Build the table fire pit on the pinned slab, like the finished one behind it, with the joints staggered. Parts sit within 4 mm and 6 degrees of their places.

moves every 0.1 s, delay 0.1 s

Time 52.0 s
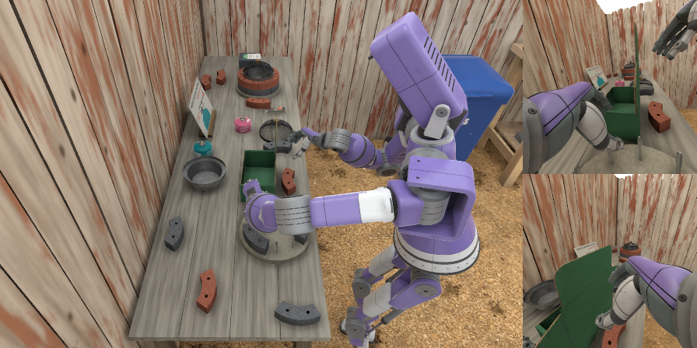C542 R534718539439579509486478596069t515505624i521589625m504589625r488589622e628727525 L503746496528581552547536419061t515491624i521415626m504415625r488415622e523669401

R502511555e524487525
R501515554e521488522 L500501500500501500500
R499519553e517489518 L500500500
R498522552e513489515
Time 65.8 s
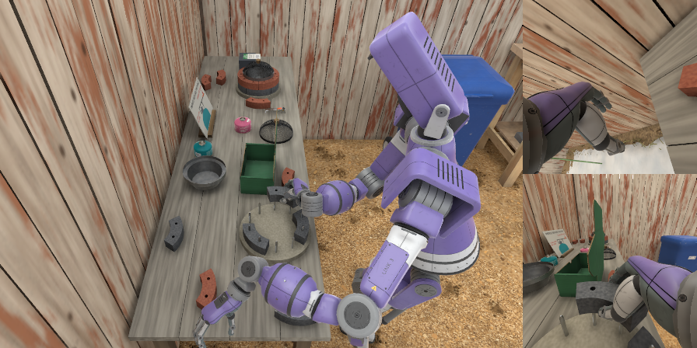C542 R525747496450579536531477593039t515518624i520573625m504572625r487568621e604728493 L472751363499591459592516535069t515495624i521411626m504411625r488411622e559700352

hold
hold
R500502502498498501500
R499505503497496502500
R500507502498497502500
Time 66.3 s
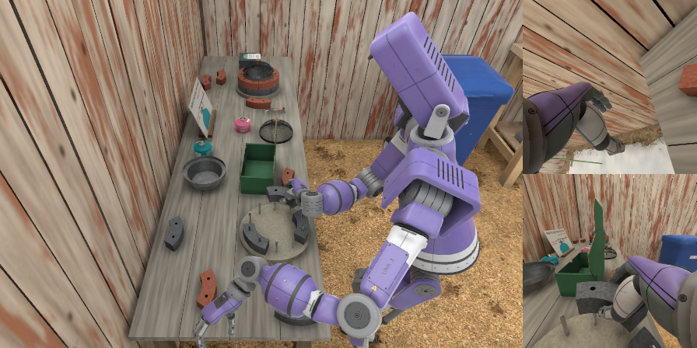C542 R524748497448579532528480594039t515518624i520573625m504572625r487568621e605729495 L472751363499591459592516535069t515495624i521411626m504411625r488411622e559700352

R500507500
R500509499
R500510499t502541485
R501513500
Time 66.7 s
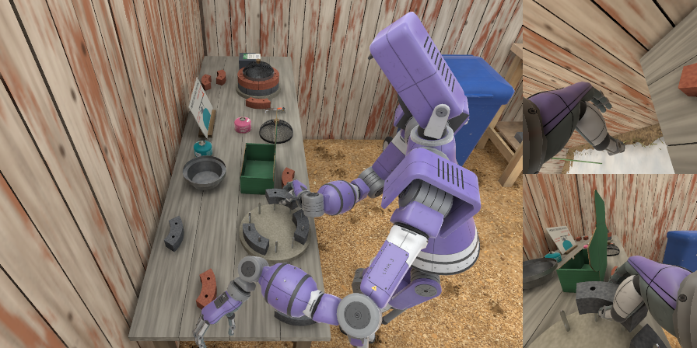C542 R524753497447579532527481594039t515518624i520573625m504572625r487569621e607730495 L472751363499591459592516535069t515495624i521411626m504411625r488411622e559700352

R501516500
R501517500
R500517499
R500515499
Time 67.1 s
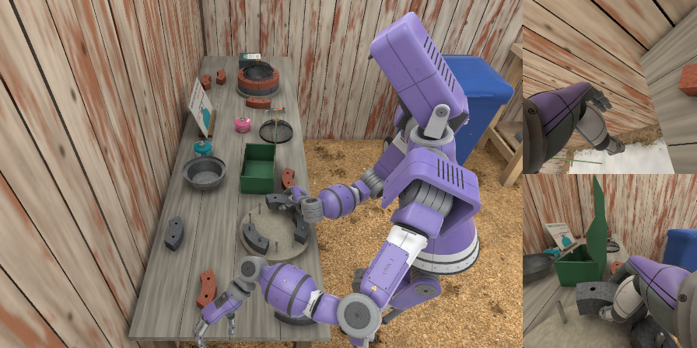C542 R524759497447579532527481594039t514518624i520573625m504572625r487569621e608730493 L472751363499591459592516535069t515495624i521411626m504411625r488411622e559700352

R501514500e500500501
R501510500
R500506500
R500503500
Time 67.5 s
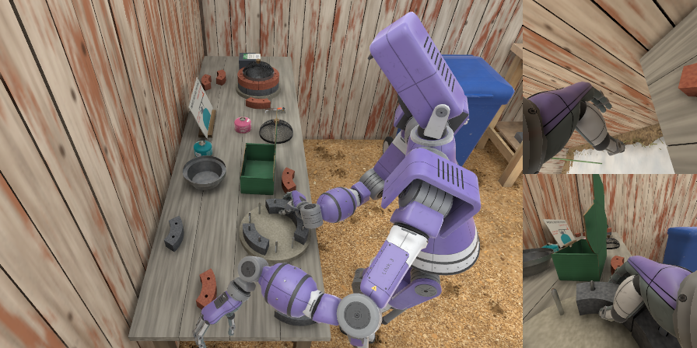C542 R524765497447579532527481594039t514518624i520573625m504572625r487569621e608730493 L472751363499591459592516535069t515495624i521411626m504411625r488411622e559700352

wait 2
R500501500t502522495i500488498m500494499r501497500
Rt499500500i500499500m500499500r500499500
R500500500t500499500i500501500m500501500r500501500
R500499500t499499500i500502500m500502500r500502500
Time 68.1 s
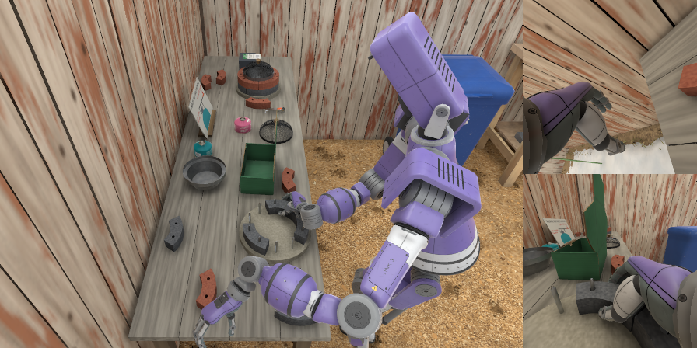C542 R524765497447579531527481594042t514516625i520574626m503572626r487569622e608730493 L472751362499591459592516535069t515495624i521411626m504411625r488411622e559700352

R500497500t500499500i500502500m500503500r500503500
R500494500t500499500i500503500m500503500r500503500
R500487500t501493500i500508500m500508500r500510500
R500480501t501490500i500513500m500512500r500514500
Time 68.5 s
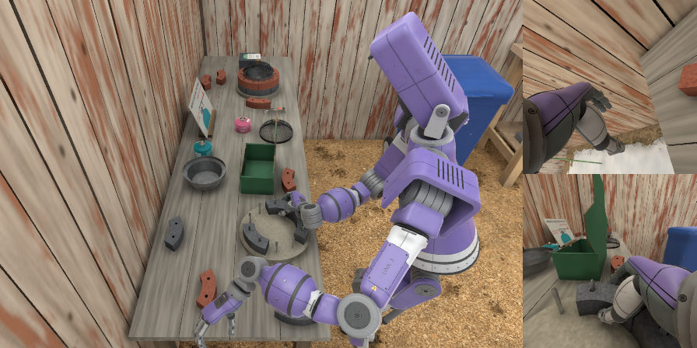C542 R524764497447579531527481594047t514514625i520577626m503576626r487573622e608730494 L472751363499591459592516535069t515495624i521411626m504411625r488411622e559700352

R501472508500497499500t501490500i500512500m500512500r500515500
R502465516500493498500t500495500i501506500e504500525
R504462527500490498500t500498500e508499536
R505463537501488498500e512496543
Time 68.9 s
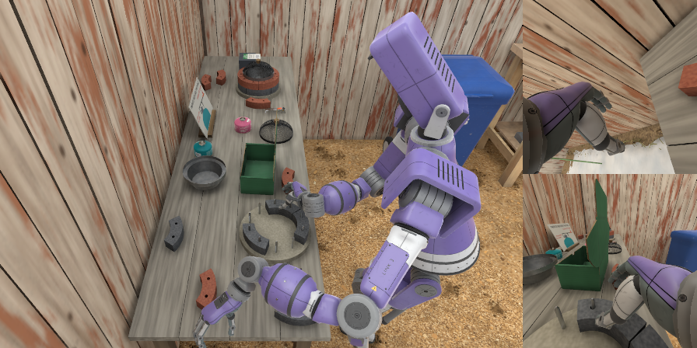C542 R525748503446580526518481596069t515504625i521589626m503588626r487589622e610730503 L472751362499591459592516535069t515495624i521411626m504411625r488411622e559700352

R506468543501487497500e518496539
R507473546500488497500t500501500e523496534
R508477549501487497500e524493539
R507479550501487498500e524486545
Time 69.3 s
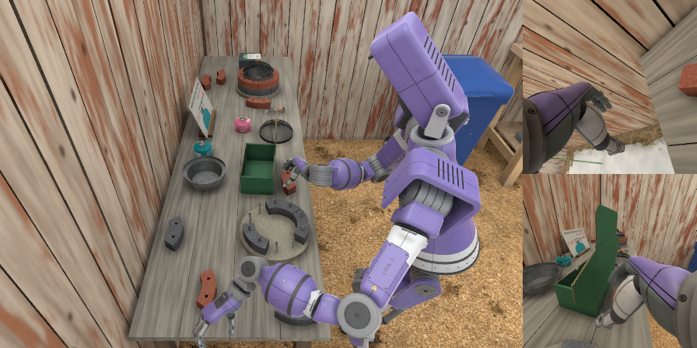C542 R528736522446583516499480598069t514505625i521589626m503589626r487589622e618728520 L472751362499591459592516535069t515495624i521411626m504411625r488411622e559700352

R507481552501487497500e525481548
R507482551501488498500e527476545
R508486552501488497500e530472544
R508486553501487497500e532467543
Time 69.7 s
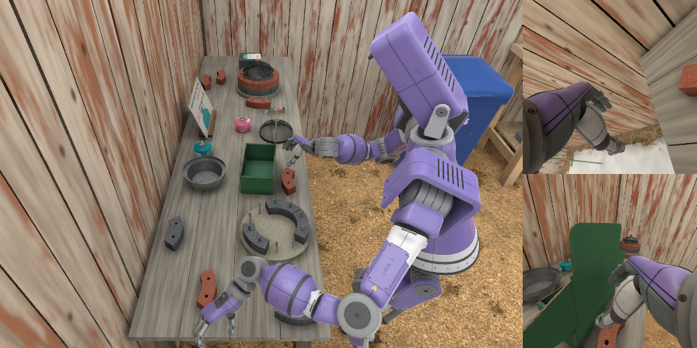C542 R531729545447585507479479595069t514505625i521589626m503589626r487589622e630717540 L471751362499591460592516535069t515495624i521411626m504411625r488411622e559700352

R508489552501487498500e531464538
R508490553501487498500e531461535
R508491554502487498500e528457531
R507492553502487498500
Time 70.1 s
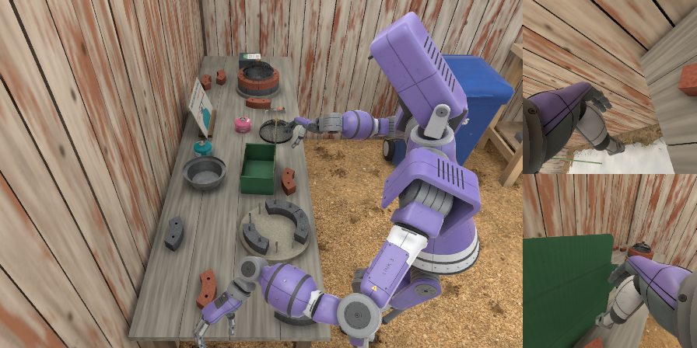C542 R534725567450587499459478589069t514505625i521589626m503589626r487589622e643701556 L472751363499591459592516535069t515495624i521411626m504411625r488411622e559700352

R507493553501487498500
R508495553501487497500
R508496554501487498500
R507498554501487498500
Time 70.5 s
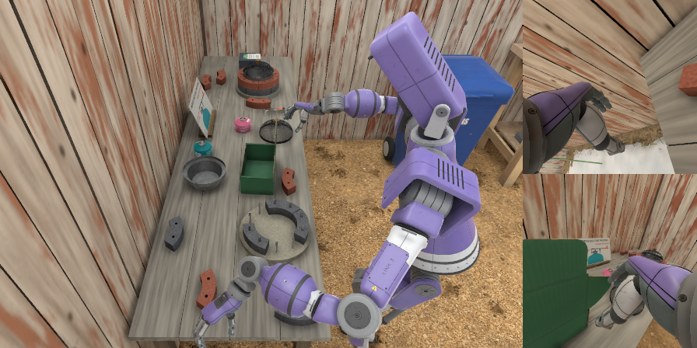C542 R537723590454588491442478578069t514505625i521589626m503589626r487589622e648682564 L472751363499591459592516535069t515495624i521411626m504411625r488411622e559700352

R507499551502488498500
R507499548502489499500
R506502542502489499500
R505504537502489498500
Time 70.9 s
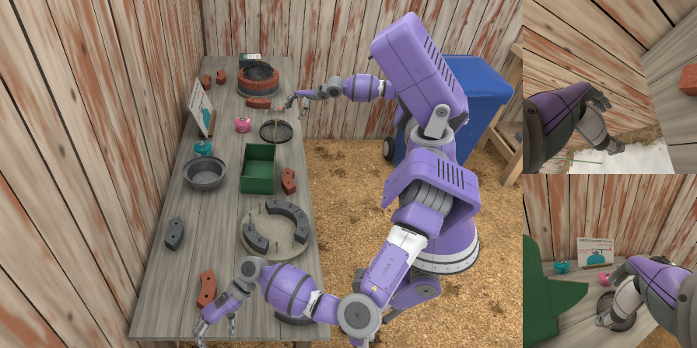C542 R540722608458590486431478569069t514505625i521589626m503589626r487589622e643677567 L472751363499591459592516535069t515495624i521411626m504411625r488411622e559700352

R503505526502491498500
R501503515501494499500
R501502507
hold
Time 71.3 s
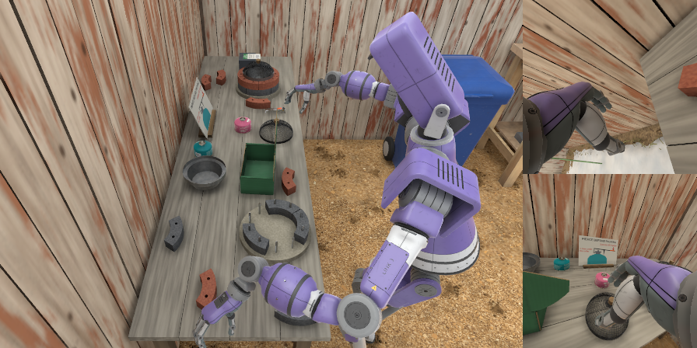C542 R541724618461590482423478560069t514505625i521589626m503589626r487589622e636682566 L472751363499591459592516535069t515495624i521411626m504411625r488411622e559700352

hold
hold
B503498496
B509492485
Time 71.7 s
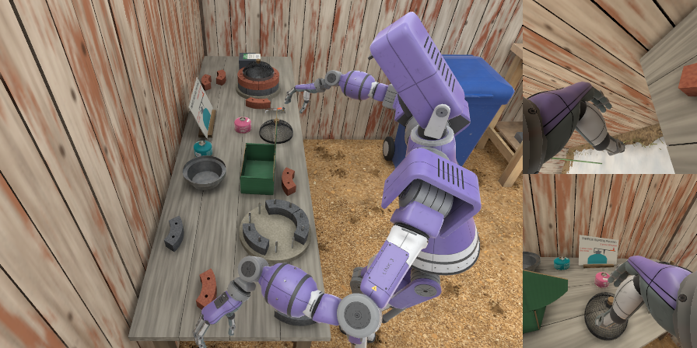C542 R542724619461591483423478560069t514505625i521589626m503589626r487589622e636682566 L471751363499591460592516534069t515495624i521411626m504411625r488411622e559700352

B517484470
B525476457
R499503504 B531470447
B534466441
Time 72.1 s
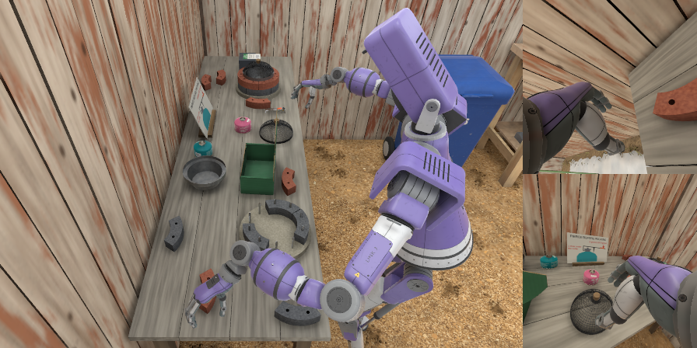C542 R556724639460591488431478569069t514505625i521589626m503589626r487589622e644682576 L457751393494591460596516523069t515495624i521411626m504411625r488411622e543700372

B535465438
B533468443
B529472449
B523478459
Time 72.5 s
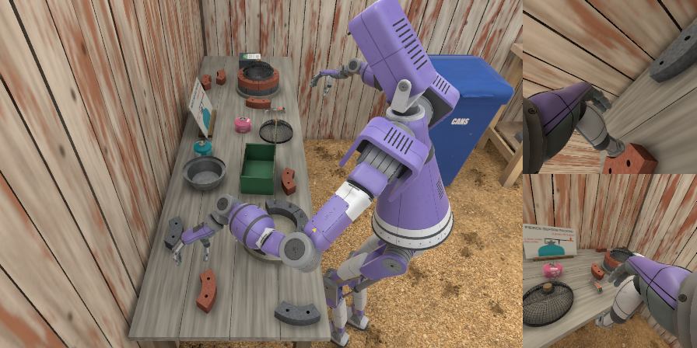C542 R580724664458591494442478579069t514505625i521589626m503589626r487589622e659682589 L443751437488591461598516508069t515495624i521411626m504411625r488411622e523700406

B517484471
B508492486
hold
hold
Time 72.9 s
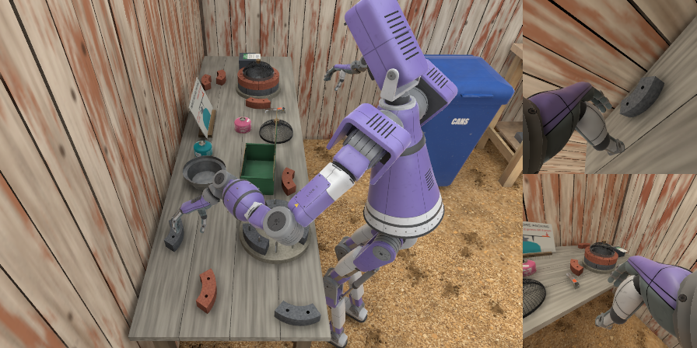C542 R593724675458591497448479583069t514505625i521589626m503589626r487589622e664682592 L440751458485591462599516501069t515495624i521411626m504411625r488411622e518700417

hold
hold
hold
hold
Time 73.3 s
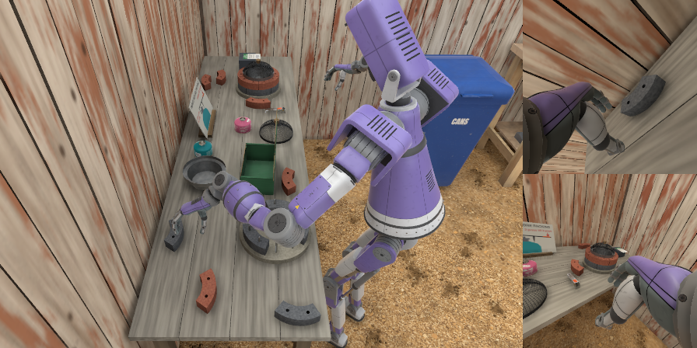C542 R592724674458591497448478583069t514505625i521589626m503589626r487589622e664682592 L440751457485591462599516501069t515495624i521411626m504411625r488411622e519700416

hold
hold
hold
L496500504
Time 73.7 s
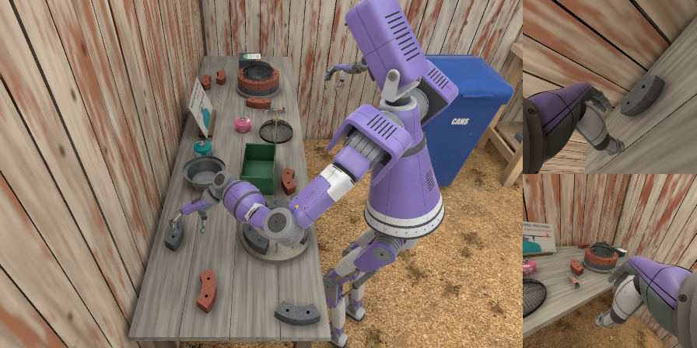C542 R592724674458591497448478583069t514505625i521589626m503589626r487589622e664682592 L440751457485591462599516501069t515495624i521411626m504411625r488411622e519700416

L491500509
L480504518
L472508525
L471512527500501500500
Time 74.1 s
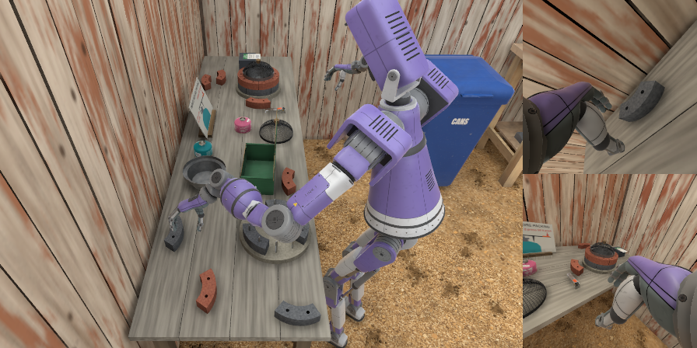C542 R592724673458591497448478583069t514505625i521589626m503589626r487589622e664682592 L434752462486591462599516501069t515495624i521411626m504411625r488411622e515703427

L474514524
L483511516500501500500
L491508508
hold
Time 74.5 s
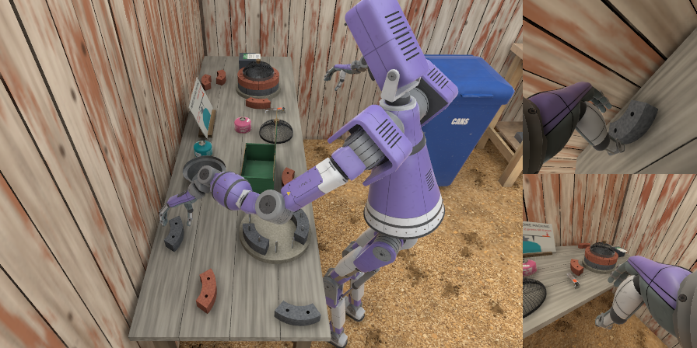C542 R592724674458591497448478583069t514505625i521589626m503589626r487589622e664682592 L424757470486591462599515500069t515495624i521411626m504411625r488411622e512703441

L499502501
L500500500
hold
hold
hold
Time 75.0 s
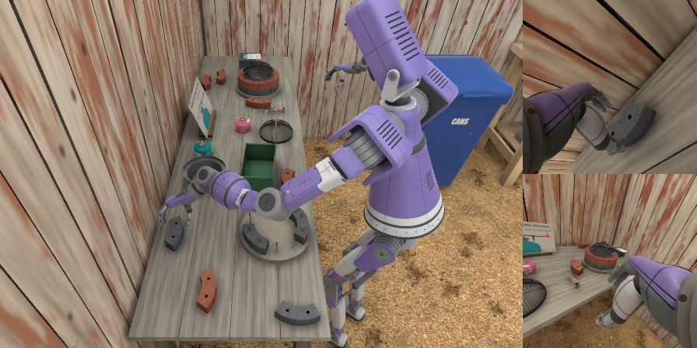C542 R592724674458591497448478583069t514505625i521589626m503589626r487589622e664682592 L424758471486591462599516500069t515495624i521411626m504411625r488411622e512703441

L499506498t500495500i500504500m500505500r500505500
L498513496
L499519495t500495500i500504500m500505500r500505500
L499522496t500496500i500505500m500505500r500505500
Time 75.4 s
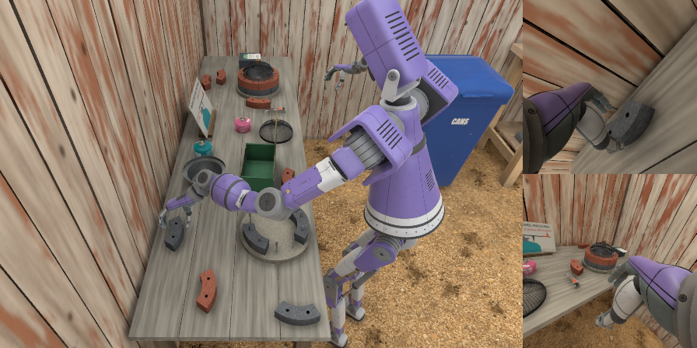C542 R592724674458591497448478583069t514505625i521589626m503589626r487589622e664682592 L423762469486591462599515500060t515491624i521415625m504416625r488416622e513704442

L499523497t500496500m500505500r500505500
L499519498501499501500t500496500i500505500m500505500r500505500
L500514500t500496500i500505500m500505500r500505500
L500510500500500500500t500496500i500505500m500505500r500501500
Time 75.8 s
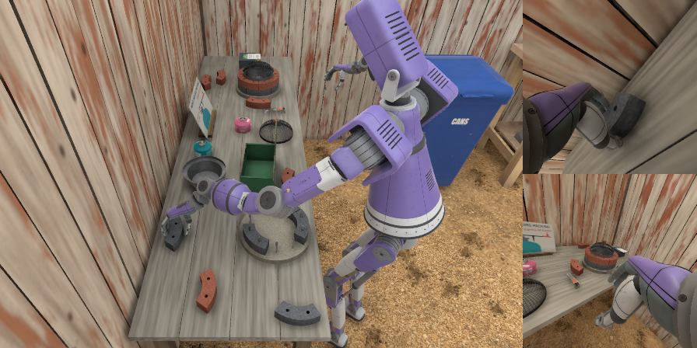C542 R592724674458591497448478583069t514505625i521589626m503589626r487589622e664682592 L423771469485592463599516501050t515486624i521421626m504422625r488419622e514706446

Lt500496500i500505500m500505500r500501500
L500502500t500496500i500505500m500505500r500499500
Lt500501500i500505500m500501500
Li500506500
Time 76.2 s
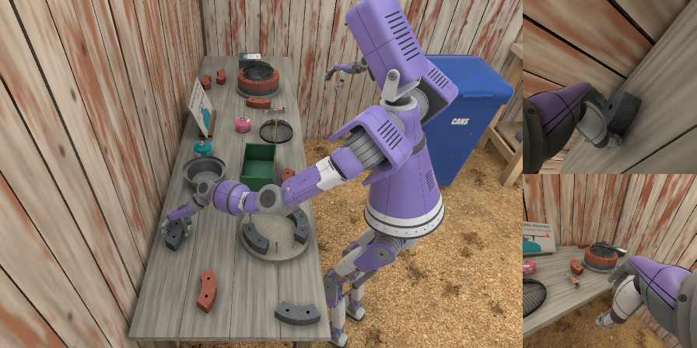C542 R592724674458591497448478583069t514505625i521589626m503589626r487589622e664682592 L423772469486592463599516501044t515486624i521427626m504425626r488419622e514706447

L500501499t501492499i500504499m500503499r500501500
Lt502475495i500512497m500508498r500503500
Lt504461488i500519494m500512496r500505499
Lt504459486i500522493m500513496r500506499
Lt504459486i499523493m500515496r500506499
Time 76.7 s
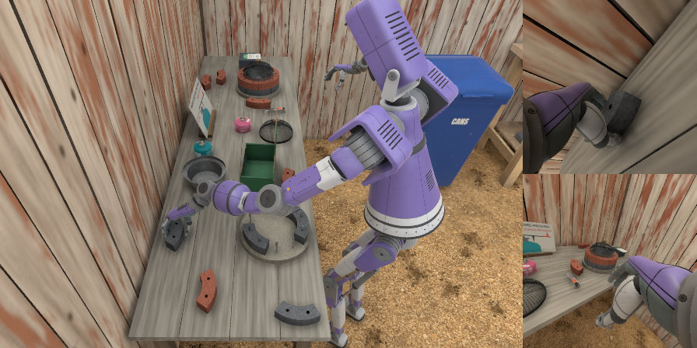C542 R592724674458591497448478583069t514505625i521589626m503589626r487589622e664682592 L423772468486592462599516501040t515482624i521428625m504426625r488421621e514706447

Li499524493
L501499500
L501497500
L500491500
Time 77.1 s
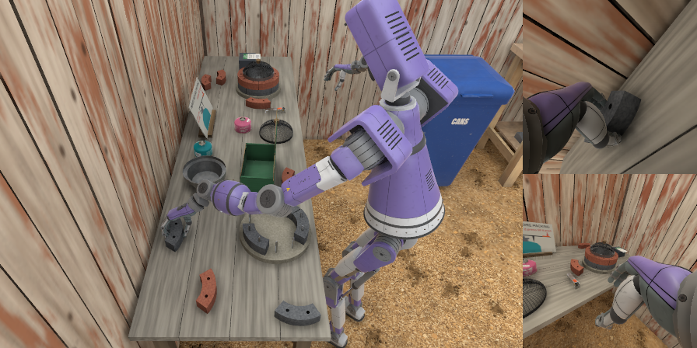C542 R592724674458591497448478583069t514505625i521589626m503589626r487589622e664682592 L423772468486592462599515501040t516482624i521428625m504427626r487423621e514706447

L500482501
L501474501500504501500
L503469501500512500500e499492465
L505466501500517500500e499488459
